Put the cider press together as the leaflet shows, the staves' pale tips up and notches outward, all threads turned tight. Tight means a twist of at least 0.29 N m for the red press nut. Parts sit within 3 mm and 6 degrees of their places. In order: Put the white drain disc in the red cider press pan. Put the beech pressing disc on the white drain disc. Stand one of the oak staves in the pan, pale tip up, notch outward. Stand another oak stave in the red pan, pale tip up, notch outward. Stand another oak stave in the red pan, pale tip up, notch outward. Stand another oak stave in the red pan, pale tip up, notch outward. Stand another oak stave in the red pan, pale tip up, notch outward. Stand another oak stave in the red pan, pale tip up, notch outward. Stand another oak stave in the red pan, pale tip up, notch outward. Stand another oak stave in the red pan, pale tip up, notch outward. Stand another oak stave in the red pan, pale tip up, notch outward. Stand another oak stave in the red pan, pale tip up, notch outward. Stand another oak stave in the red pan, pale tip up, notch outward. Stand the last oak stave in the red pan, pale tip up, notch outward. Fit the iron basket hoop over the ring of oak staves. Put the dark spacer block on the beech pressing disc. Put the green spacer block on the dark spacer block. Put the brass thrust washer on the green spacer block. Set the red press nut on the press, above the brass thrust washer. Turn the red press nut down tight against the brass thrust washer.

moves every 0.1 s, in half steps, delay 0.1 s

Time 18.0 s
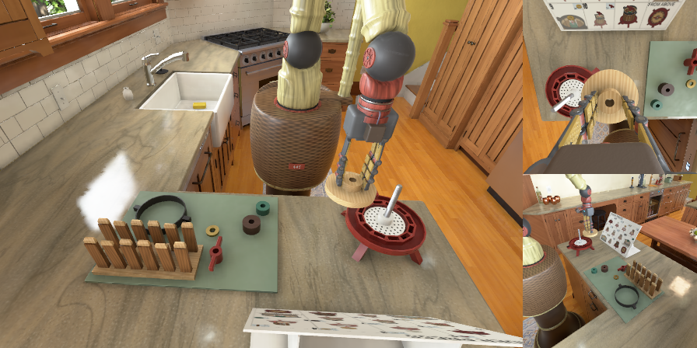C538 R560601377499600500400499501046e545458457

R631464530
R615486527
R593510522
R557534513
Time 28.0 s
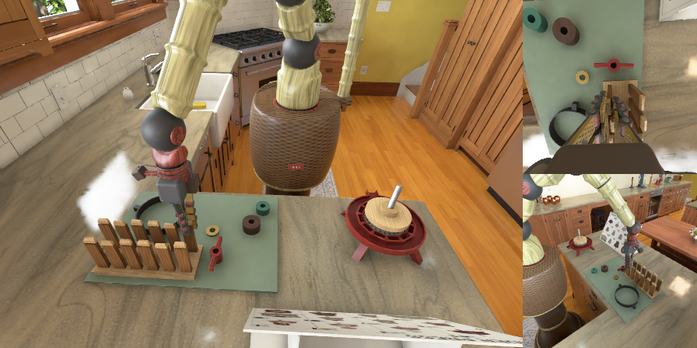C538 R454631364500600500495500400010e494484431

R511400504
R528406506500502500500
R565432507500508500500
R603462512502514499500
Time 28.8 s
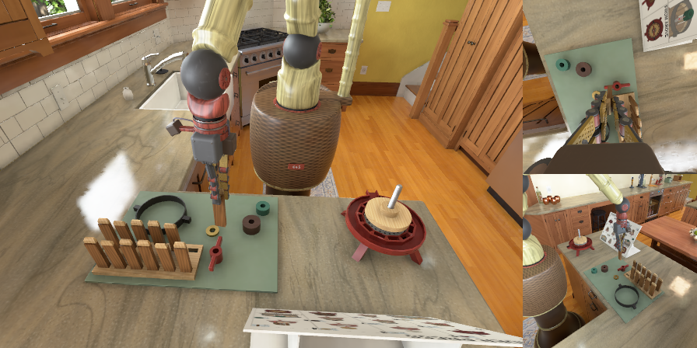C538 R480607366499600500479500402010e512466444

R639500516499540498500
R639500516499540498500
R639500516500540497500
R639500516500540497500
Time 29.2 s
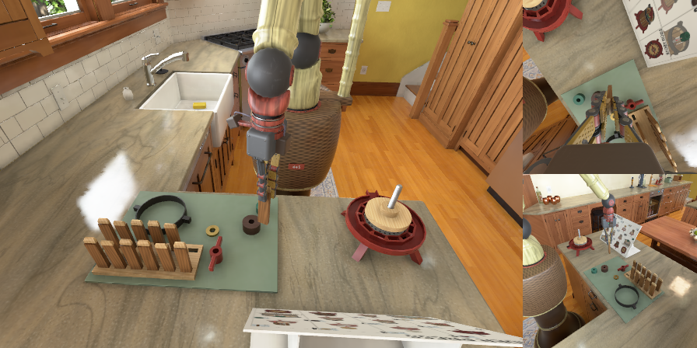C538 R507607369499600500453499412010e525462448

R638498514500540497500
R639500516500540497500
R641498514500540497500
R642500516500540497500
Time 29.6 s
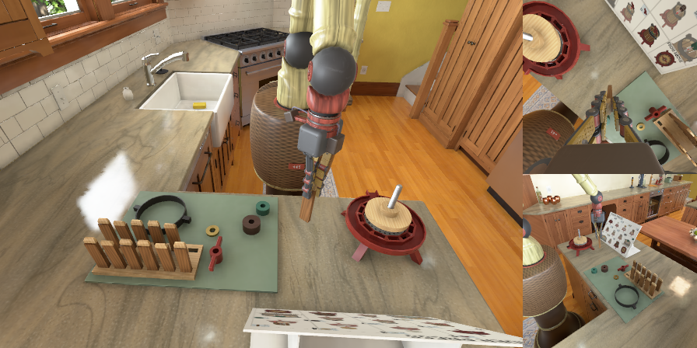C538 R535607372499600500430499428010e536460450

R641500514500536497500
R636504515500532497500
R625518514500522497500
R605536512500512497500
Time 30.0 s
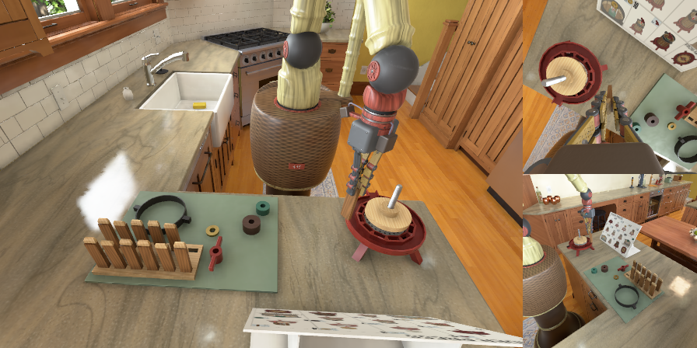C538 R562607374498600500415499448010e548461451

R566548508500506497500
R529548504
R507530502
R501512502
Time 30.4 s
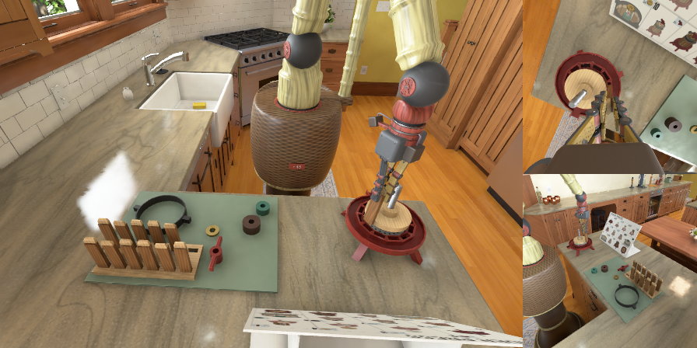C538 R576615376499600501412500453010e555465446

hold
hold
hold
hold
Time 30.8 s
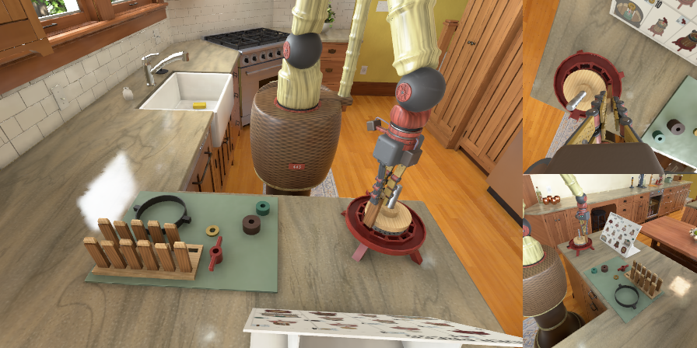C538 R576616376500600500412500453010e555466445

R503504503
R504508502
R504512502
R504512502
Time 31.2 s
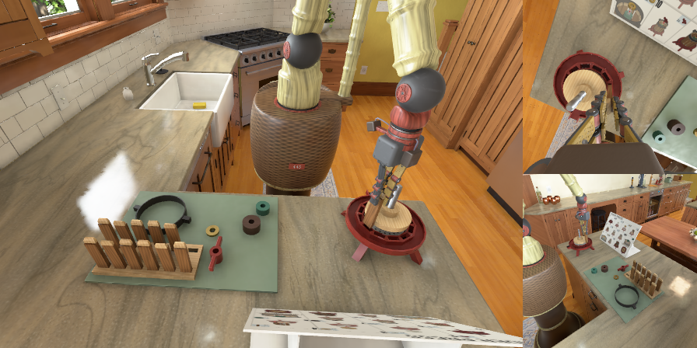C538 R576617376500600500412500453010e555466445

R504514505499500498500
R504514505
R501514504
R503512503
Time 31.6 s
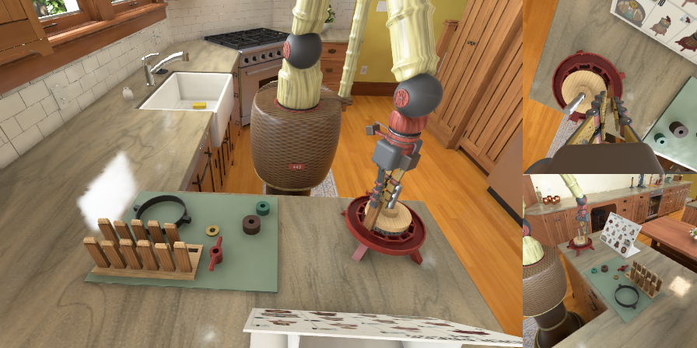C538 R577619376501600500412501453010e556467444

R503512503
R503512503
R503512503
R503512503501500502500
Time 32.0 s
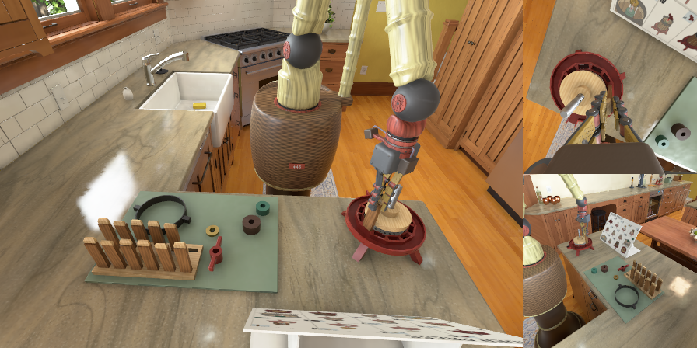C538 R577622376501600500412501453010e556468442

R503510503
R501502504500500500500
hold
hold
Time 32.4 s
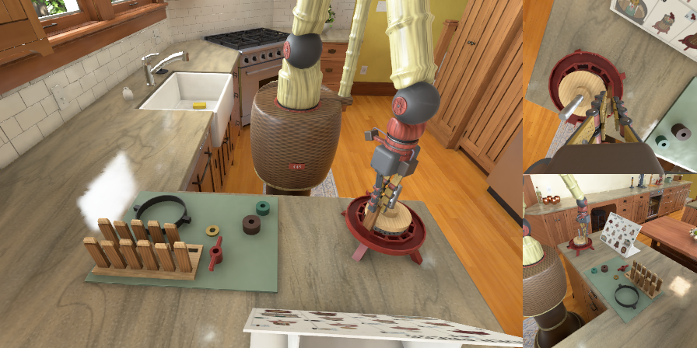C538 R577622375500600500412501453010e556469441

hold
R504502505
hold
R504502505501500502514
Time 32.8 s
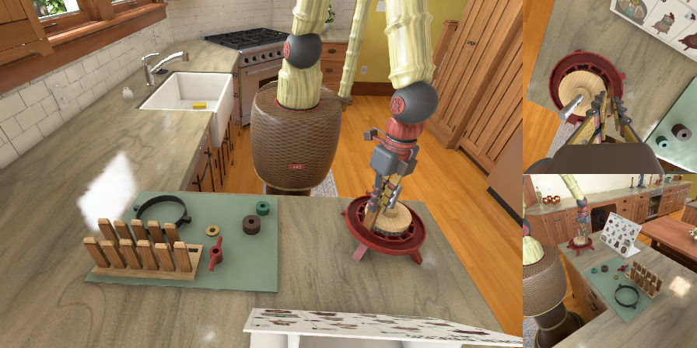C538 R576622375501600500412501453010e556469442

hold
hold
hold
hold
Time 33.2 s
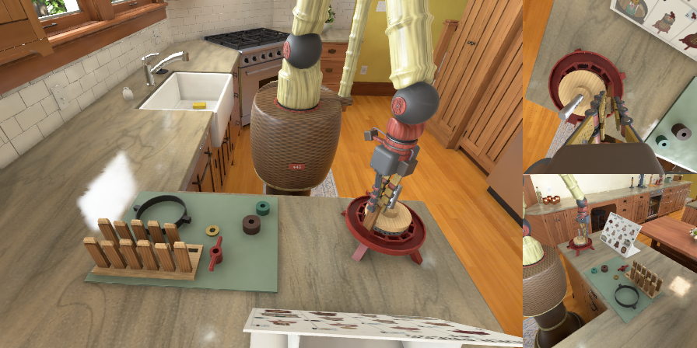C538 R577623376500600501412501453015e556469441

hold
R503494500
R504474502
R503450503
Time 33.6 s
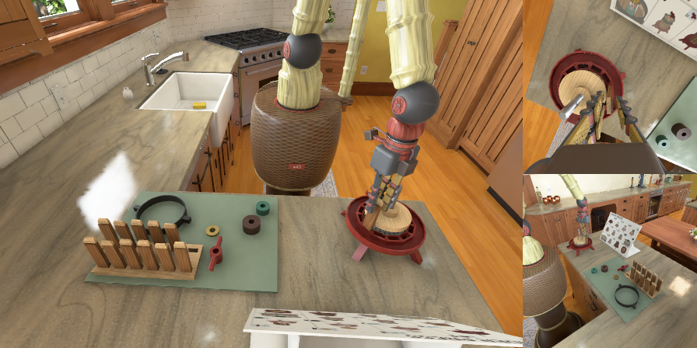C538 R577622376500600501412501453024e556469441

R501424504
R491416502500502500500
R467426494500506500500
R435454486500516500504
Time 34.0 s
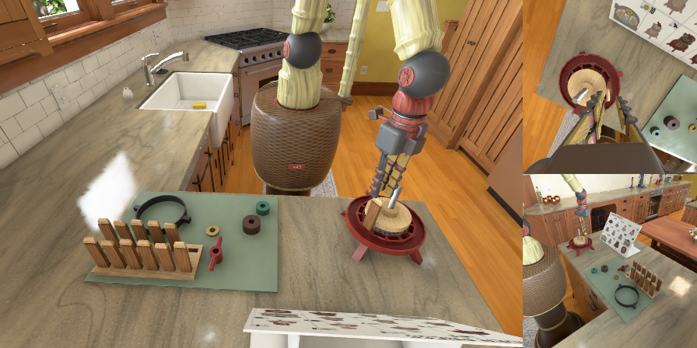C538 R575607375501600500411501454024e553462450

R403488479501532502500
R385510475501548502500
R379522475501562502500
R379524475498570501500
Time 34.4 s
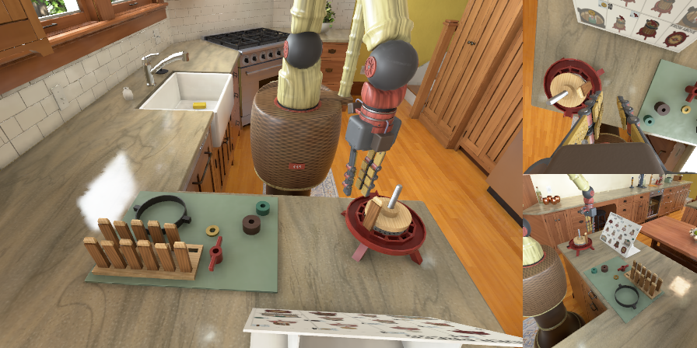C538 R555604371501600501402501478028e545460451

R379524478500574503500
R379522478500576503500
R377524476500576503500
R376524475500576503500
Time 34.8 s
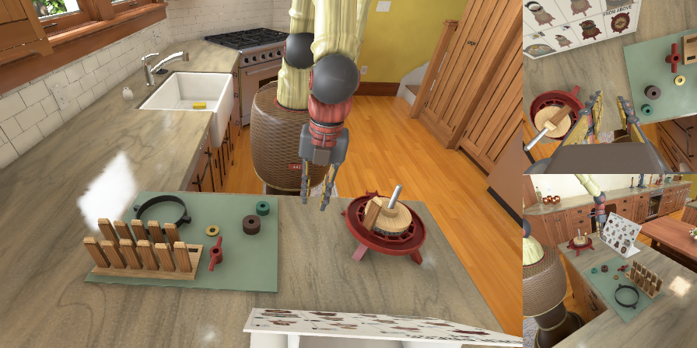C538 R530609365502600501405501530028e535463445

R377524476500576503500
R376522475498578504500
R377524476498578504500
R377524476500576503500
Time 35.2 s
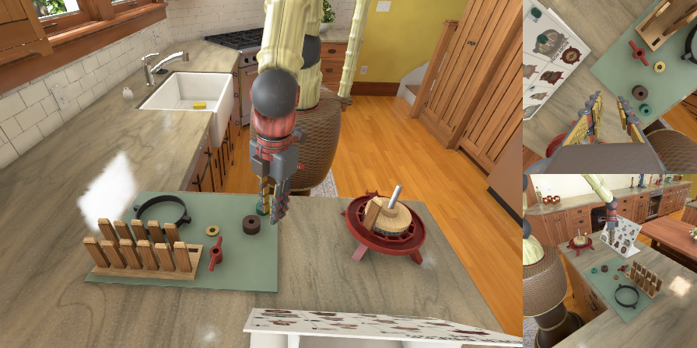C538 R505614360501600500433501575028e523468439

R377524476500576503500
R377522476500574503500
R377524476498566501500
R380524476498556501500
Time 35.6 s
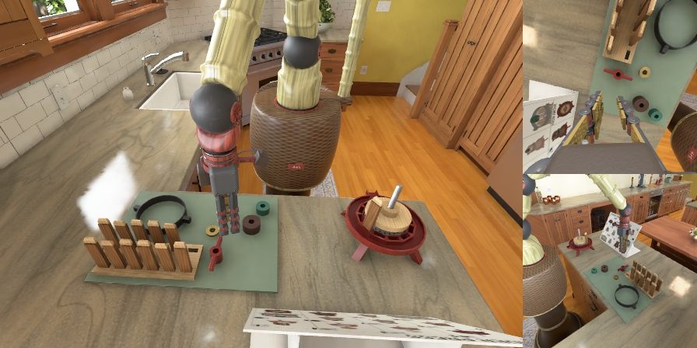C538 R479618354501600501480500598028e511475433

R390522479500540503500
R405518482500522503500
R430514487498510504500
R455508493
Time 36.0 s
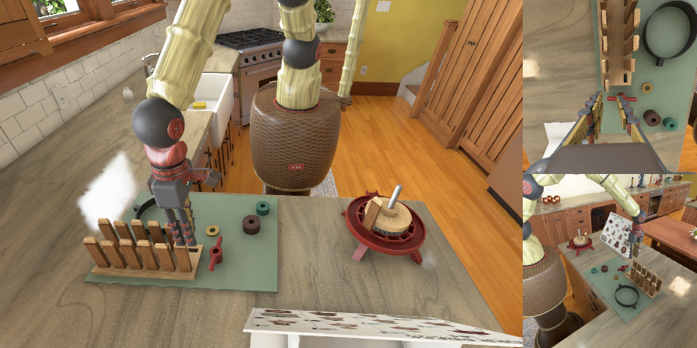C538 R458622349501600501504499600028e498484428

R480502498
hold
hold
hold
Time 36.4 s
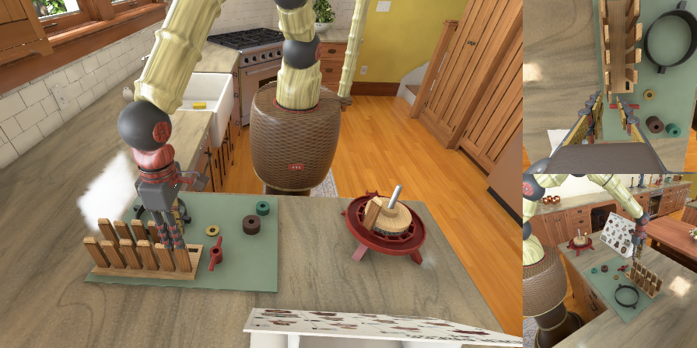C538 R453623349500600500505500600028e495486427

R503516500
R503532500
R503546503
R501544502
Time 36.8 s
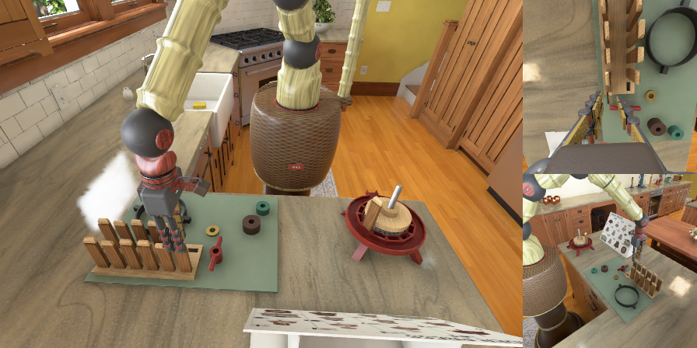C538 R454627348500600500505500600028e495488425

R504540505
R505530503500500500472
R504518505
hold
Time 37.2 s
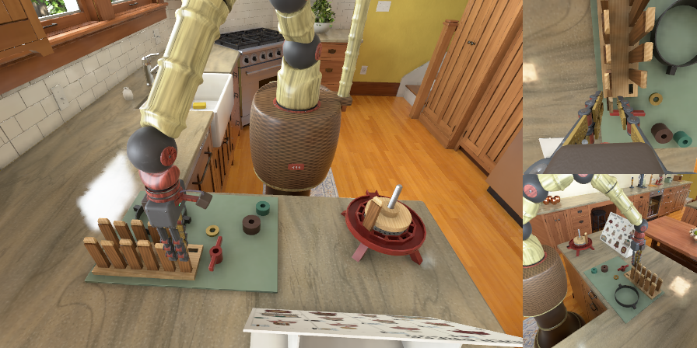C538 R454635348500600501505499600028e493493423

hold
hold
hold
hold
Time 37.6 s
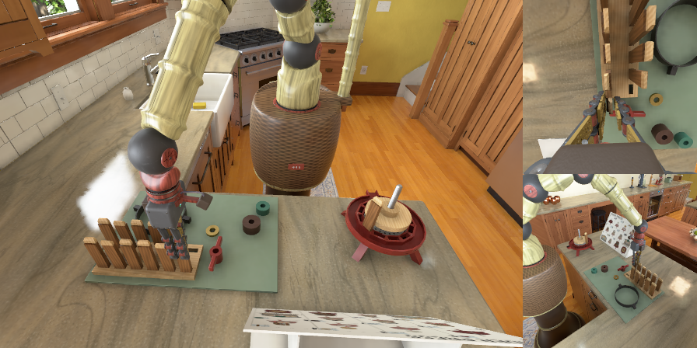C538 R454635348500600500505500600012e493493422

hold
hold
hold
R503496503
